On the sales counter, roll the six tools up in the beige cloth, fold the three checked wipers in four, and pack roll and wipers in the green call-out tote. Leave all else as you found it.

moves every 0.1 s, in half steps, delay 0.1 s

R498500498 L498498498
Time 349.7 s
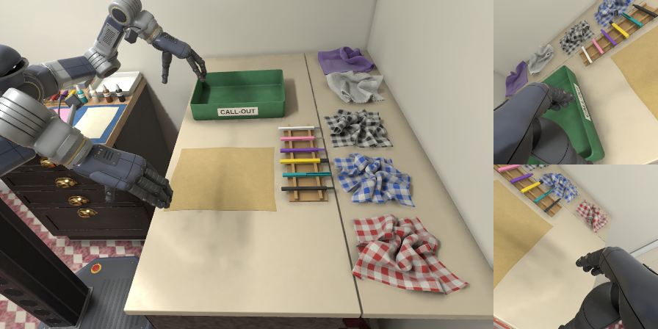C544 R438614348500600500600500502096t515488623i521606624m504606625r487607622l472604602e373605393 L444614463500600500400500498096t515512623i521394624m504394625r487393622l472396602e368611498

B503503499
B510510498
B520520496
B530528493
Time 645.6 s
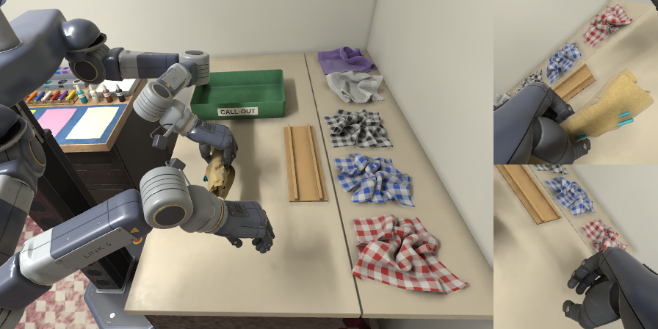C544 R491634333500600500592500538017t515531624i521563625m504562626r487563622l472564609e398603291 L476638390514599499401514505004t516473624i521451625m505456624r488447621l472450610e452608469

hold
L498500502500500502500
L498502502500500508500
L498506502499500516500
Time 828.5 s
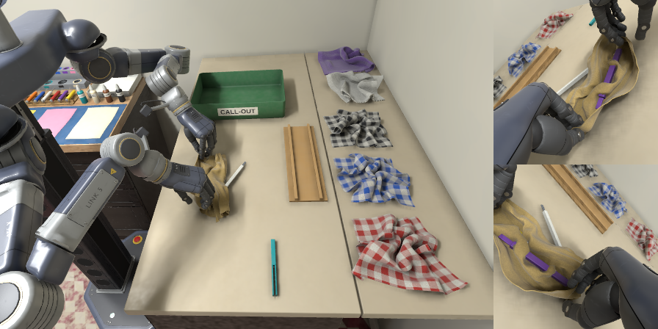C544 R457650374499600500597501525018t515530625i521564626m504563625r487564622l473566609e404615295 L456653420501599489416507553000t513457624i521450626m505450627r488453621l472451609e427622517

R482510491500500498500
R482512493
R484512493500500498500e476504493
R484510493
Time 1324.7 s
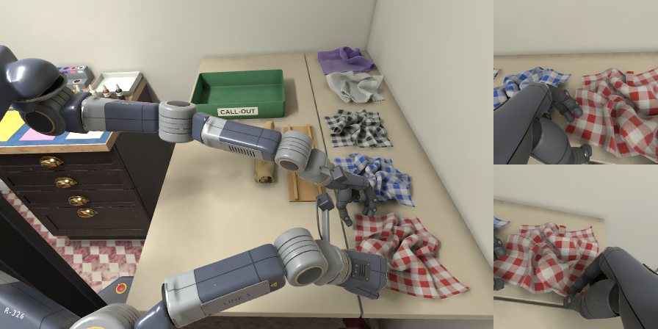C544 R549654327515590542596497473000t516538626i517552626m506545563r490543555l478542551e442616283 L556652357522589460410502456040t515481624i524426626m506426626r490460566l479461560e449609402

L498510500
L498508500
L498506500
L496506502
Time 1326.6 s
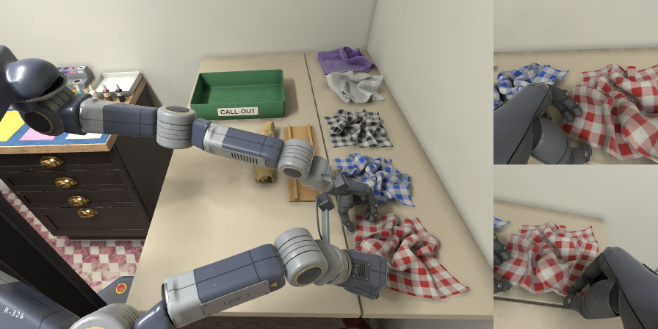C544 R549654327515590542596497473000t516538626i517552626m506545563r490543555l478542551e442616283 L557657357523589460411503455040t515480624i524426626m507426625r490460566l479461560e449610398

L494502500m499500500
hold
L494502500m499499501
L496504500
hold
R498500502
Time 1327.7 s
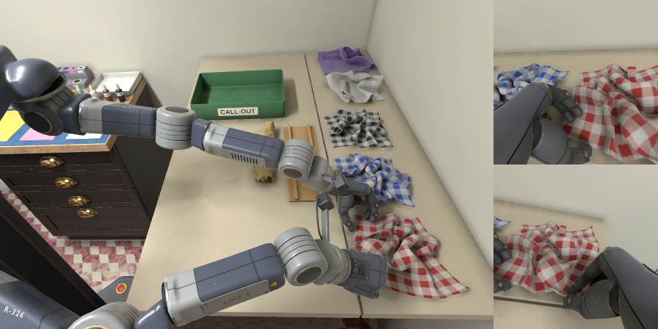C544 R549654327515590542596497473000t516538626i517552626m506545563r490543555l478542551e442616283 L558657356523589461411503455039t515480624i524426626m506427625r490460566l479461560e449610397

Lm500504500
Lt500496500i500506500m500505500
Lt500496500i500506500m500505500
Li500506500
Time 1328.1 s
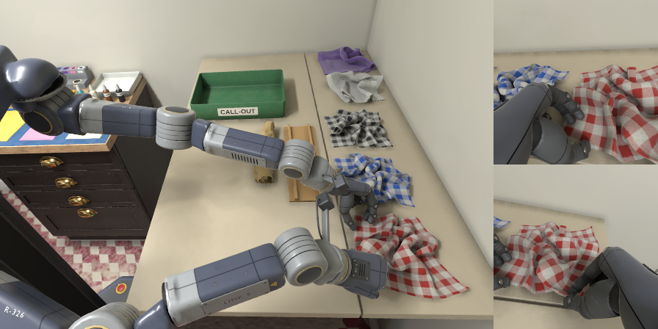C544 R549654327515590542596497473000t516538626i517552626m506545563r490543555l478542551e442616283 L558657356523589461411503455027t515474624i524434626m507432625r490460566l479461560e449610397

Lt500496500i500506500m499505500
Lt500496500i500506500m499505500
L492504500t500496500i500506500
Lt500496500i500506500m500504501
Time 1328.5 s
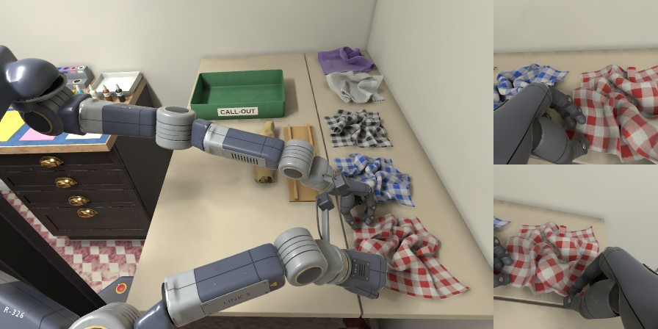C544 R549654327515590542596497473000t516538626i517552626m506545563r490543555l478542551e442616283 L558657356523589460410503456017t515470624i524441626m506436625r490460566l479461560e449610397

Lt500496500i500506500m500504501
Lt500496500i500506500m500504501
Lt500496500i500507499m500505500
Lt500496500i500507498m500505500
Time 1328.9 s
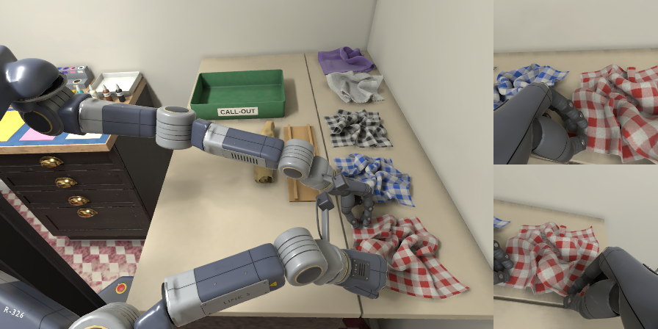C544 R549654327515590542596497473000t516538626i517552626m506545563r490543555l478542551e442616283 L558657356523589460410503456007t515466624i524447626m507441625r490460566l479461560e449610397

Lt500496500m500505500
Lt500496500m500504500
Lt500495500m500504501
Lt500495500i499501500m500504501
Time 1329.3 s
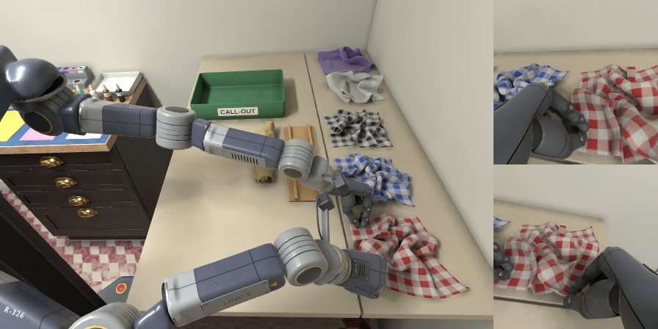C544 R549654327515590542596497473000t516538626i517552626m506545563r490543555l478542551e442616283 L558657356523589460410503456000t515462625i525453624m507447624r490460566l479461560e449610397

L494506500t500494500m500504501
Lt500493500m500504501
Lt500493499m500504500
L492506500t500492497i499504498m499502499
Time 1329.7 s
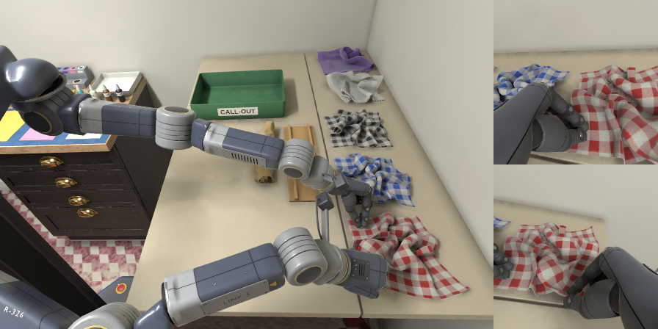C544 R549654327515590542596497473000t516538626i517552626m506545563r490543555l478542551e442616283 L558657357523589460411503455000t515460626i524451625m507451626r490460566l479461560e449610397

Lt502478492i497510496m498510495r500500498l500500498
Lt504465484i494515493m497516491r500500497
Lt505457477i492518490m497520488l501500497
Li492517491r500500497l501499497
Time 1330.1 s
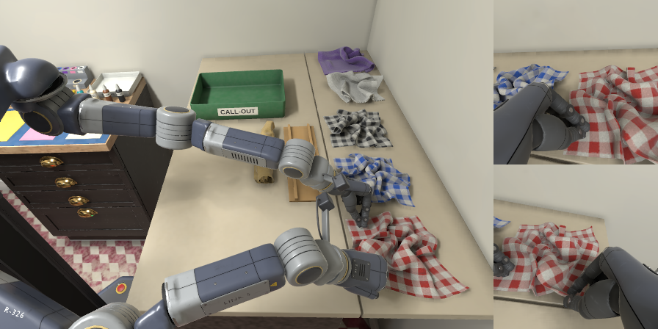C544 R549654327515590542596497473000t516538626i517552626m506545563r490543555l478542551e442616283 L558657356523589460410503456000t516454624i525453625m506454624r490460564l478461558e449610397

Lr500500497
Li492518491r500500497l501500498
Lt505462478r500500497l500500498
Li492519490l500500498
Lr500499497l500500498
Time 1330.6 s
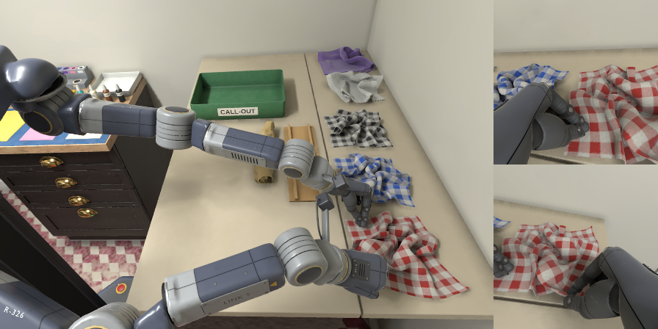C544 R549654327515590542596497473000t516538626i517552626m506545563r490543555l478542551e442616283 L558657356523589460410503456000t516453624i525453625m506454624r490460560l479460554e449610397

Ll500499498
Lr500499498l500499498
Lr500499498
Ll500499499
Lr499499499
Lr499499499
Lr499498499
hold
Lr500499500
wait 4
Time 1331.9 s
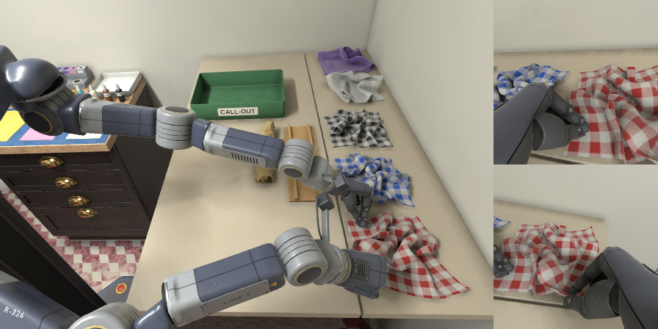C544 R549654327515590542596497473000t516538626i517552626m506545563r490543555l478542551e442616283 L558657356523589460410503456000t516453624i525453625m506454624r490457556l478458551e449610397

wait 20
Lt505463479i493517491m498516490
Lt502479489i496506496m499505495r500501502l500501501
Lt500507499i500489501m501483502r500502506l501502505
L492504502t501521500i501477501m501470503
Lt500527501i500478500m501473502l500501504
Lt499524501i500483500m500476501r500500502
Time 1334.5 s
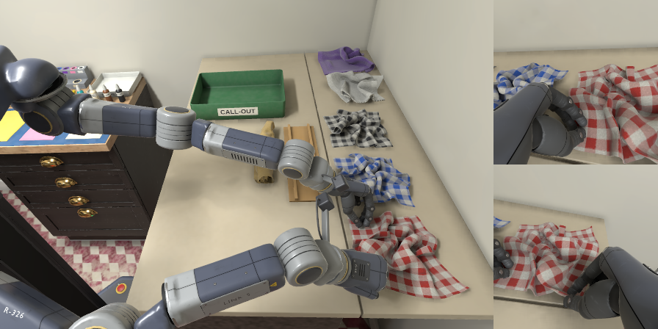C544 R549654327515590542596497473000t516538626i517552626m506545563r490543555l478542551e442616283 L557657356523589460410503456020t516468624i525434626m507432625r490459562l479460556e449610397

Lm499485499r500500502l500500502
L496502502m499490500r500500502
Li499499500r500500502
Lm499497501r500500502l500500501
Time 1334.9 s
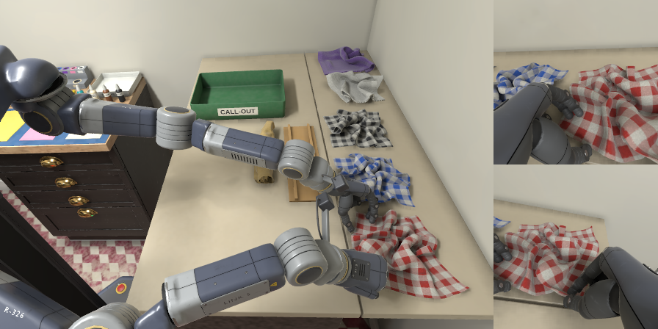C544 R549654327515590542596497473000t516538626i517552626m506545563r490543555l478542551e442616283 L557657356522589460410503456043t515481624i524426625m506420624r490459564l478460558e449610397

L494502502m499499501
Lm500501502r500501501l501500501
Lm500502502r500501501
L494504502m500503502
Lm500503501l500501501
Lm500504501
Lm500504501
Lm499505501
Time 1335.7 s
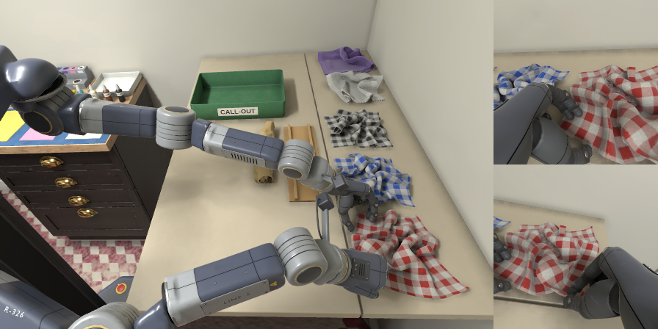C544 R549654327515590542596497473000t516538626i517552626m506545563r490543555l478542551e442616283 L558657357523589461411504455042t515481624i523426625m507423626r490460566l478461560e449610397

hold
L492506500500500502500m499505500
L492506500
Lm499504499
hold
Lm499503499
L492504502
hold
Lm500501500
Lm500500501
hold
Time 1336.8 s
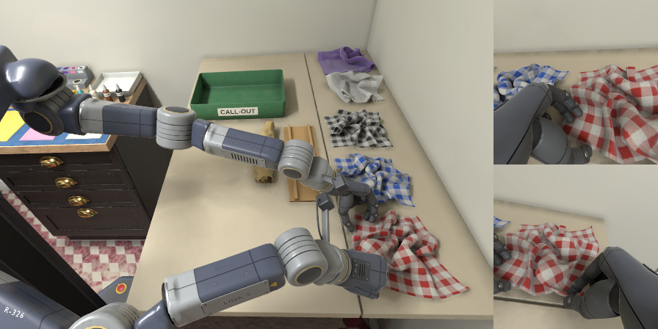C544 R549654327515590542596497473000t516538626i517552626m506545563r490543555l478542551e442616283 L557657356523589461410503456039t515481624i523426625m506428625r490460566l478461560e449610397

L494504500500498500500m500499501
L492504500
L492504500502500500500m499498501
L494504502502500500500m499498501
L492504502502498500500
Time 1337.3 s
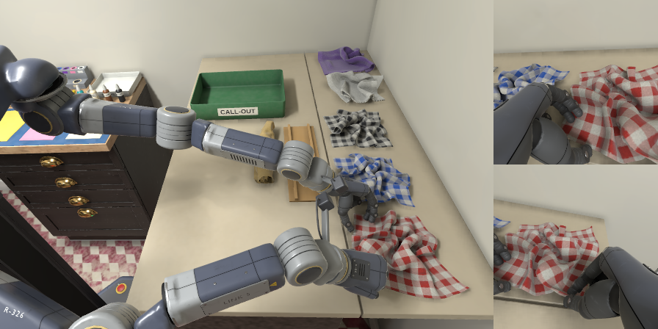C544 R549654327515590542596497473000t516538626i517552626m506545563r490543555l478542551e442616283 L557657356524589462411505455040t515481624i523426625m506427625r490460566l478461560e449610397

L492504502502498500500m500498501
L494504504502498500500m500498501
hold
hold
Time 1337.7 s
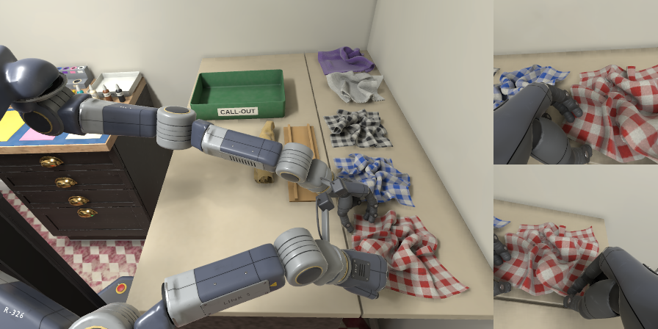C544 R549654327515590542596497473000t516538626i517552626m506545563r490543555l478542551e442616283 L557657356525590464411506454040t515481624i523426625m506426625r490460566l478461560e449610398

L494504504500500500500
hold
Lm499498500
hold
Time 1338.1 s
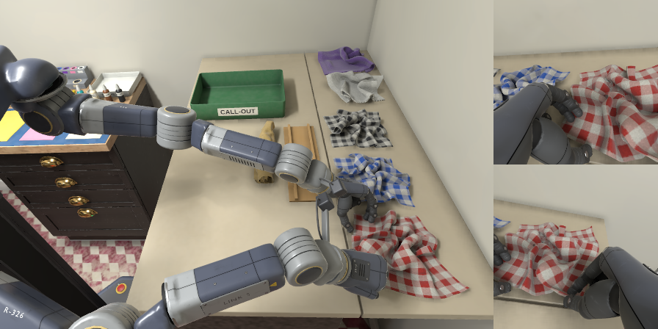C544 R549654327515590542596497473000t516538626i517552626m506545563r490543555l478542551e442616283 L557657356525590464411507454040t515481624i523426625m506426625r490460566l478461560e449611398

hold
L496506502m500498501
hold
L496508502
Lt499500501
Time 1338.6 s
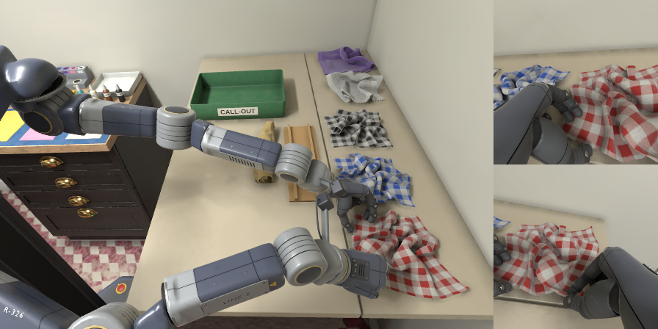C544 R549654327515590542596497473000t516538626i517552626m506545563r490543555l478542551e442616283 L557657356525590464411507454040t515481624i523426625m506425625r490460566l478461560e449611398

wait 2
Lt499500500m500499501
L498510500
hold
L496510500
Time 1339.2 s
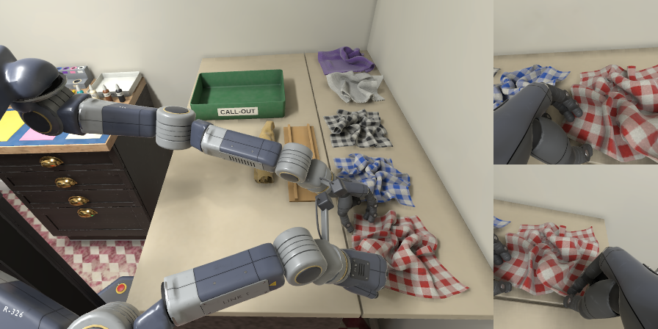C544 R548654327515590542596497473000t516538626i517552626m506545563r490543555l478542551e442616283 L557657356525590464411506454040t515481625i523426625m506426625r490460566l478461560e449610397

hold
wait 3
Lt499494500i500505500m500505500
hold
Lt500494500i500505500
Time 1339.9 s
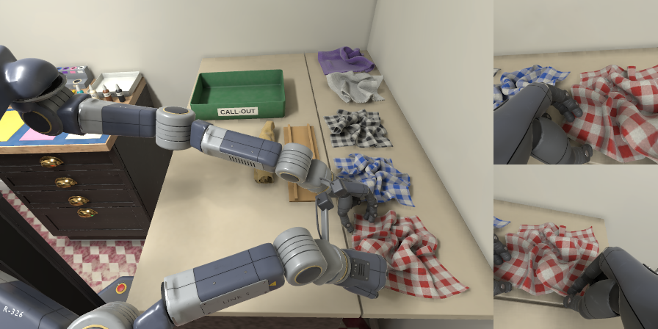C544 R549654327515590542596497473000t516538626i517552626m506545563r490543555l478542551e442616283 L557657356525590464411506454037t516480625i523428626m507427625r490460566l478461560e449610397

Lt499494500i500505500m500505500
R498498500 Lt499494500i500505500m500505500
Li500505500
Lt499494499i500506500m499505500
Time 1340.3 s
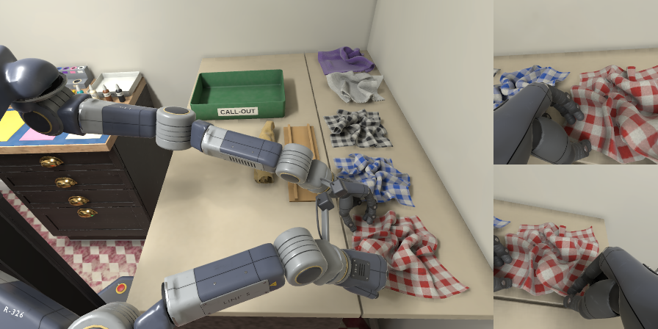C544 R549654327515590542596497473000t516538626i517552626m506545563r490543555l478542551e442616283 L557657356525590464411507454025t516473625i523435626m507431625r490460566l478461560e449610397

Lt499494499i500505500m499505500
Li500506500
Lt500496500i500506500m500504501
Li500506500m500504501
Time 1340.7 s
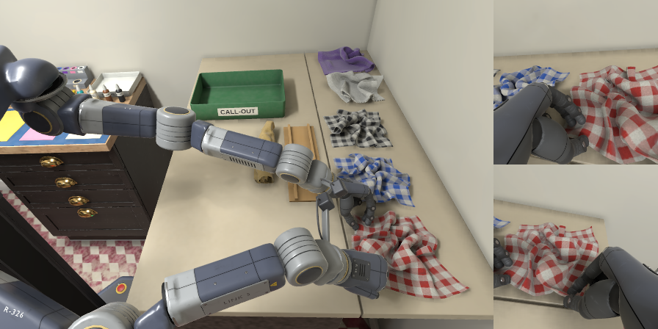C544 R549654327515590542596497473000t516538626i517552626m506545563r490543555l478542551e442616283 L558657356526590464411507454016t515468624i523440626m507434625r490460566l478461560e449610397

L492510500t500497500i500506499
Lt500496500i500506499m499505500
Lt500496500i500506500m499505500
Lt500496500m499505500
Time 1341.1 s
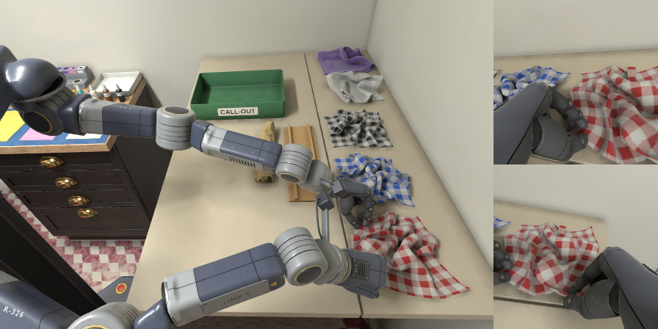C544 R549653327515590542596497473000t516538626i517552626m506545563r490543555l478542551e442616283 L557657356526590464411507454008t515464624i523447625m507436625r490460566l478461560e449610397

Lt500496500i500504499m499505500
Lt500496500
Lt500495500m500504500
Lt500494500i500502500m500504501
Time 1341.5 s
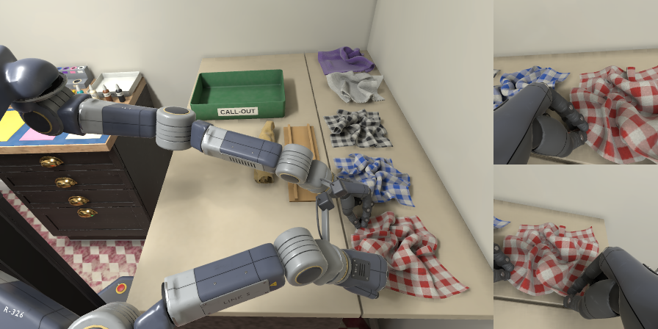C544 R549653327515590542596497473000t516538626i517552626m506545563r490543555l478542551e442616283 L557657356526590464411507454000t515461625i524451625m506441625r490460566l478461560e449610397

Lt500493500
Lm500503501
Lt500494499m500504501
Li499502499m499500500
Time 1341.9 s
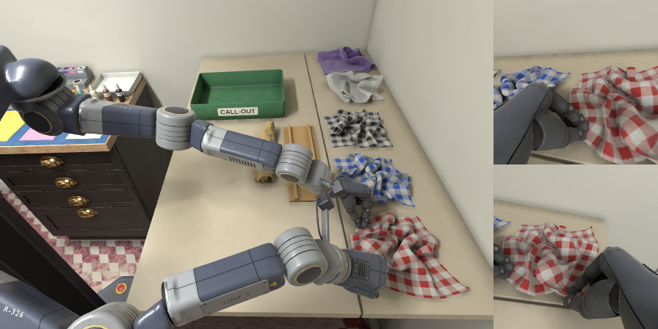C544 R549653327515590542596497473000t516538626i517552626m506545563r490543555l478542551e442616283 L557657356526590464411507454000t515458626i525451625m507444625r490460566l478461560e449610397

Lt502482494i497506498m499505498r500500499l501500499
Lt504467486i495513495m498512494r500500497l501500497
Lt506456476i493519490m498519490
L494512502r500500497
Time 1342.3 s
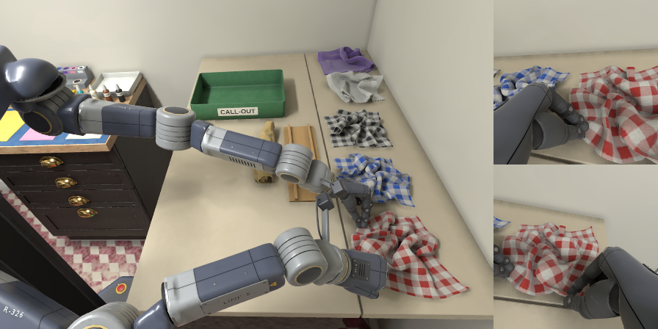C544 R549653327515590542596497473000t516538626i517552626m506545563r490543555l478542551e442616283 L557657356526590464411507454000t514455625i524452625m506443625r490460564l479461558e449610397

Lr500500497l501500497
L494510502
Lm497519490r500500497
Lr500500497l500500498
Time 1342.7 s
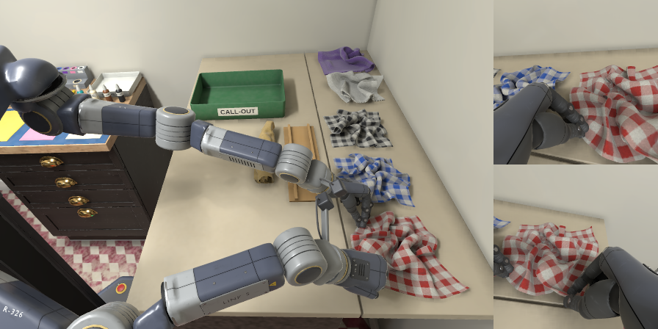C544 R549653327515590542596497473000t516538626i517552626m506545563r490543555l478542551e442616283 L557657356526590464411507454000t515454625i524453625m508443625r490460561l479461555e449610397

Ll500500498
Lr500499497l500499498
Lt506459477
Ll500499499
Lr500499499l500499499
hold
Lr499499499l500499499
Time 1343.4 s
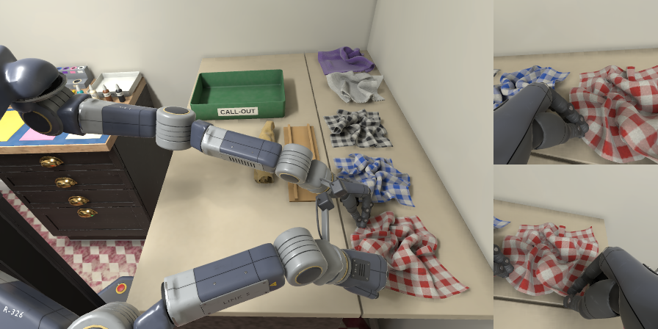C544 R549653327515590542596497473000t516538626i517552626m506545563r490543555l478542551e442616283 L557657356526590464411507454000t515454625i524453624m507443625r490459557l479459551e449610397

Lr499499499
Ll500499500
Lr500498499l500499500
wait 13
R498498500 L494508502
R498496498 L494506502
R498494498498500498500 L494502502500502500500
R496490496 L494496504
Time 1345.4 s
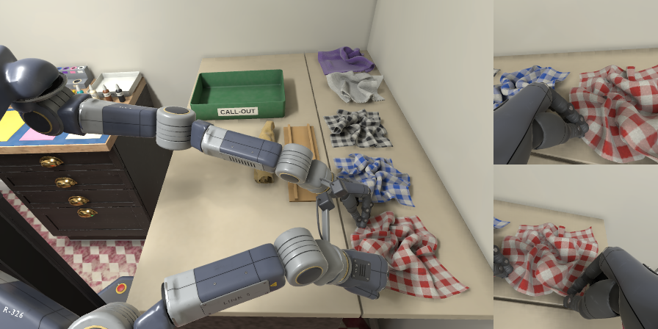C544 R549653326515590542596497473000t516538626i517552626m506545563r490543555l478542551e442616283 L557657356525590464411507455000t514454625i524453624m507442625r490457556l478458551e449610397

R496488494496498496500 L492490504502502500500
R496484494496498496500 L492484502502504500500
R496482492496498496500 L492478500502506498500t505466483i495513494m498516493
R494478488494498494500 L492478502502504498500t503474489i497510496m499513495r500499499l500500499
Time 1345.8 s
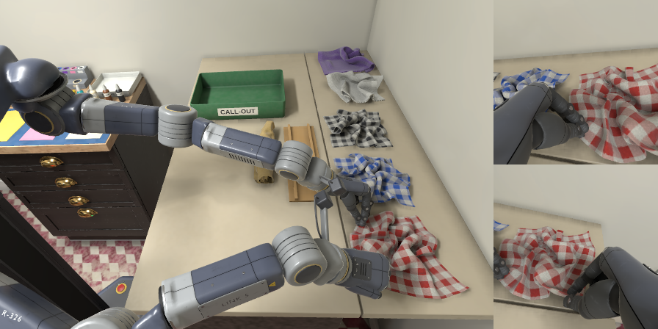C544 R549650324517590539596493475000t516538626i517552626m506545563r490543555l478542551e442615280 L556655356525590465410508458000t514454625i524453624m506442625r490457556l478458551e449610401

R494476488492498492500 L492476504504506496500t503479492i497507497m499510496
R495474486492498492500 L490472502504508494500
R495472484490498492500 L488470504506510494500t502480492r500501500l501500500
R495470484490498492500 L486466505510512492500
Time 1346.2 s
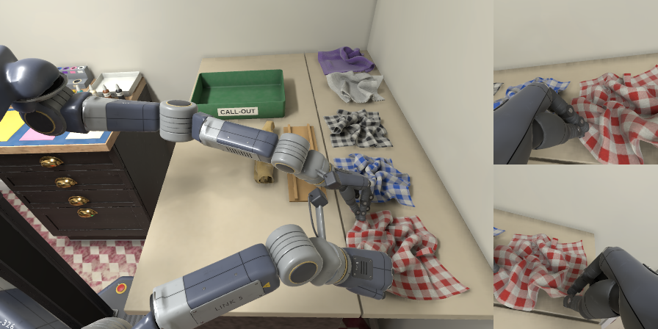C544 R549644321522591534596485477000t516538626i516552626m506545563r490543555l478542551e441614276 L555649357526591467408513463000t514454625i524453625m505442625r490456555l478458550e449610406

R495468482490498492500 L486464505510512490500
R495468484490498492500 L486464503510512490500l500500501
R495470484490498490500e499486484 L486464505510514492500
R495470484490498490500 L486464505510514492500
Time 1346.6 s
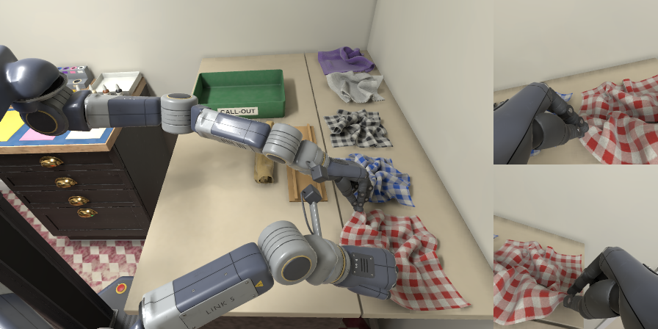C544 R548639317527592528595478479000t516538626i516552626m506545563r490543555l478542551e440613273 L553642358529591472406521472000t514454625i524453625m505443625r490457555l478458550e449609411

R495470482492498492500 L486464505510512490500
R495470484492498492500 L486464503510512490500e499486520
R495474486492498492500 L488468504510510492500
R494480490492498494500 L490474504508510494500
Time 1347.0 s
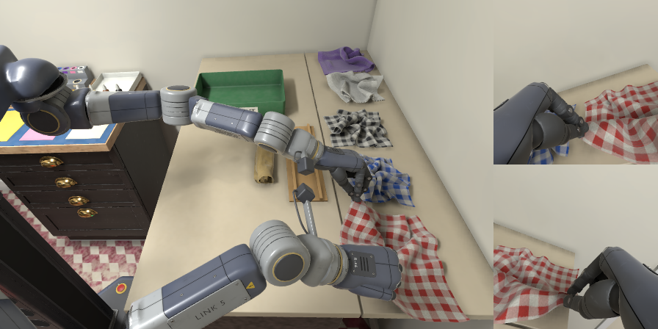C544 R548632313534591523594470482000t516538626i516552626m506545563r490543555l478542551e438611269 L551634359533591476406529483000t514454625i524453625m505443625r490457555l478458551e449607417

R496486492 L492482502504508496500
R496490494498500498500 L494488502502504498500
L496494502
R498498500
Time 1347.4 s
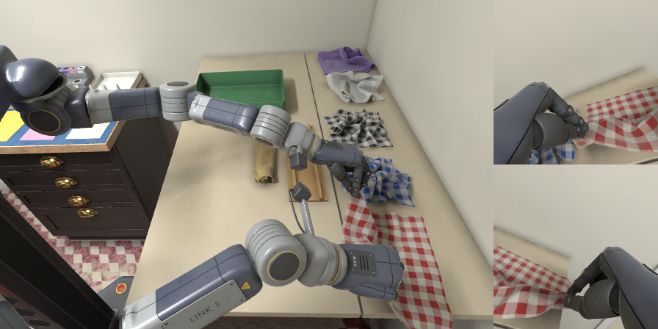C544 R548630311536591520593467484000t516538626i516552626m506545563r490543555l478542551e438610267 L550631359534592478406532489000t514454625i524453625m505443625r490457555l478458551e448606420

R498498502 L498498502500500498500
hold
hold
L496498500
hold
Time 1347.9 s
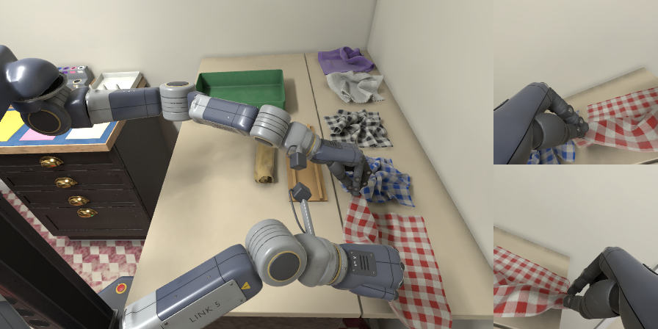C544 R548630311536591520593467484000t516538626i516552626m506545563r490543555l478542551e438610267 L550631359534591478406533489000t514454625i524453625m505443625r490457555l478458551e448606420

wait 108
R496492500498500498500 L496492500500500498500
R496486500498498496500 L494482502500498496500
R496476500498498492500 L492468504500496492500
R498468500498498490500 L490456504500496488500
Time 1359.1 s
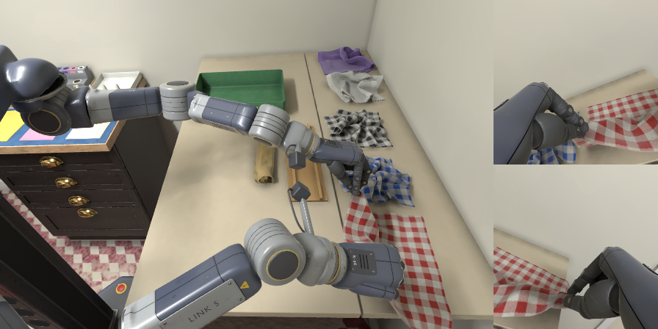C544 R548628311537591519593466485000t516538626i516552626m506545563r490543555l478542551e438610266 L550629359536591478407534488000t514454625i524453625m505443625r490457555l478458551e448605420

R498458496498496488500 L488446506501496484500e499480514
R496450496499496486500 L488440506501496482500e499478514
R496446496499496484500 L488436506501496482500
R498446498497496484500e496484490 L486438505501494484500
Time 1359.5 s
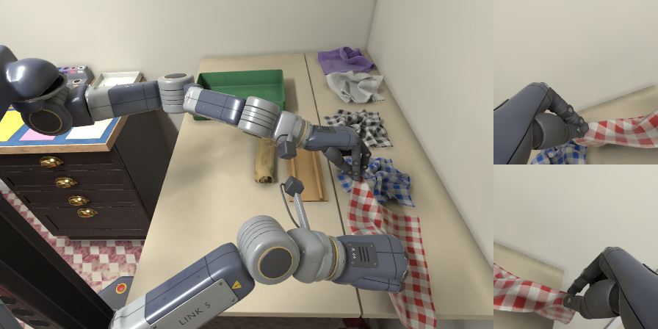C544 R548620311545587519589457487000t516538626i516552626m506545563r490543555l478542551e437609264 L548618360547586480412545486000t514454625i524453625m505443625r490457555l478458551e447602424

R496446498497496484500 L480440505501492484500
R494446500499494484500 L474442505501492484500
R490446502499492486500 L466446507499492486500
R488446504498490488500 L460450506498490490500
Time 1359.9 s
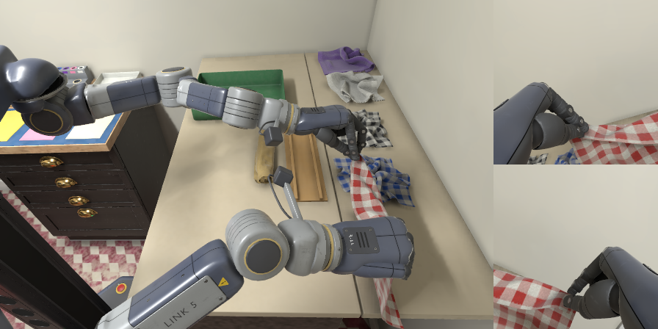C544 R548606310555581520583445492000t516538626i516552626m506545563r490543555l478542551e435606261 L544603362559579484420556481000t514454625i524453625m505443625r490457555l478458551e447599428

R484448507500488488500 L456452506498490490500t503478491i497508497m500511496r500500501e500482508
R482450509500486488500 L454452504498490490500t504474488i496510495m500513494e498482508
R480448511500484488500 L452454504496488492500t505470486i496512494m500515493e498484504
R479448513500484490500 L452454506496488492500t505467483i496514493m500516492e498480504
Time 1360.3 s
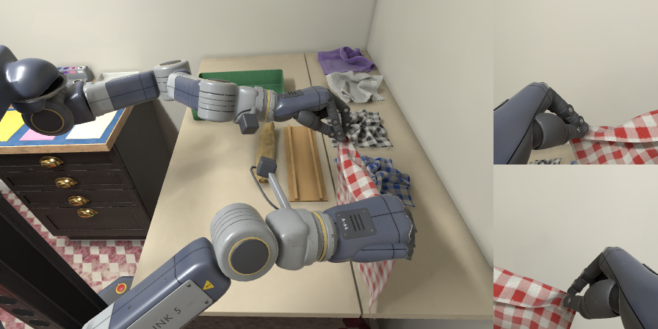C544 R545594312560576525578438500000t516538626i516552626m506545563r490543555l478542551e434603258 L535592363566574487426562473000t513454625i522452625m505443625r490457556l478458551e446595430

R479452513500484490500 L454456506498490492500t507463481i497517492m500518491
R479452513498484490500 L454458508498490492500t508460477i497519490m499520489
R477462515498486492500e496482492 L454468510498492494500i495517491
R477470519500486496500e498486496 L456476510498494498500t508463478i495517491m504519490
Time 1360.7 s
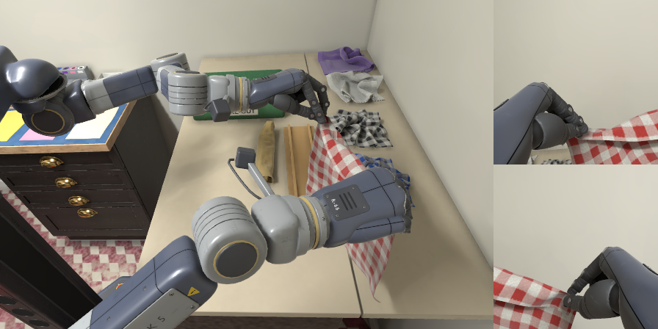C544 R542585314562572532574433509000t516538626i516552626m506545563r490543555l478542551e433602256 L526584364571569491432566467000t512451624i522453624m501443625r490457556l478458551e445592431

R475480521500486498500e498498498 L457488512496496502500t507466481i495514493m502518491
R475490523498486498500 L457496516496498502500t505470484i495512494m501517492r499500499
R475498525498488500500 L459500518498498504500t504479490i496509496m503512494r499499499l500500499
R475500527498488502500 L459502516498500506500t503485494i496508497m504506497
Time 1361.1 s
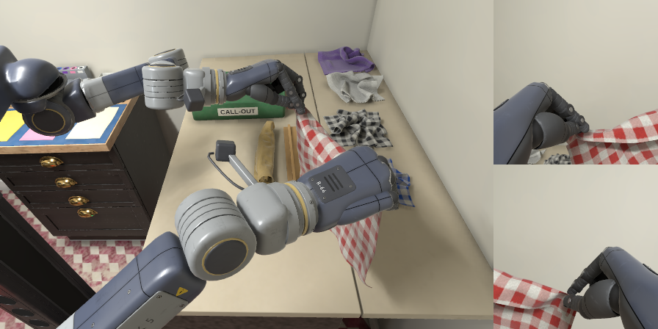C544 R537581319560571537570431517000t516538626i516552626m506545563r490543555l478542551e432600254 L516580367572569491434565463000t515447622i525453625m501447624r490457556l478458551e444591434

R475504527498488502500 L457504516496500506500t501487494e491500520
R473504527498488502500 L457504518496498504500l501500500
R473502529496488502500 L459502518498498504500t501485493
R475502527496488504500 L459502516498500506500
